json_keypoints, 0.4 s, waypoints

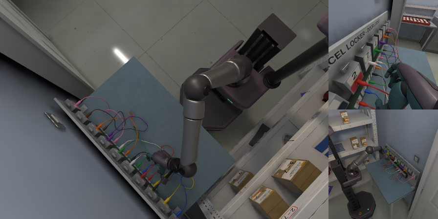R 667 63 229, 50 6 -86, -3 -100 -9, 37, tips 14 11 114, 15 83 114, 6 44 73, -10 41 64, -22 39 59. Base. Camera 570 37 1497, -10 -11 -99, -74 68 0
{"arm": {"points": [607.0, 55.8, 332.3, 668.1, 91.5, 231.3, 666.2, 34.4, 226.2], "thumb": [14.4, 10.9, 113.7], "index": [14.9, 83.0, 114.3], "middle": [5.9, 43.7, 73.2], "ring": [-9.8, 40.8, 63.7], "little": [-21.6, 38.7, 58.5]}, "base": [0.0, 0.0, 0.000]}

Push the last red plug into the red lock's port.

{"arm": {"points": [517.4, 60.2, 348.7, 578.9, 89.9, 245.9, 577.0, 32.4, 244.3], "thumb": [14.8, 11.1, 113.8], "index": [14.3, 83.1, 114.9], "middle": [5.8, 43.7, 73.4], "ring": [-9.8, 40.6, 66.6], "little": [-20.9, 38.6, 59.6]}, "base": [-0.1, 0.0, 0.000]}
